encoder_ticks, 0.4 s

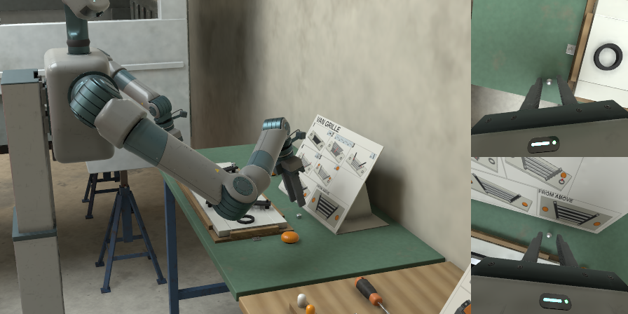R joints 51 26 -52 98 -138 96 41, 686 -139 54, 32 5 -95, 18 -98 0, 37. L joints 66 81 -99 131 -132 65 82, 423 446 5, 24 9 -97, 35 -94 0, 39. Torso joints 816. Base. Camera -61 -1851 816, 29 90 -32, 95 -30 -1
2624,2339,1457,3165,482,3139,2516,37,2794,2970,920,3539,542,2792,2983,39,816,0,0,2048

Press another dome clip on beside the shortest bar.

2624,2339,1457,3165,482,3139,2515,37,2794,2970,919,3538,542,2789,2982,7,816,0,0,2048
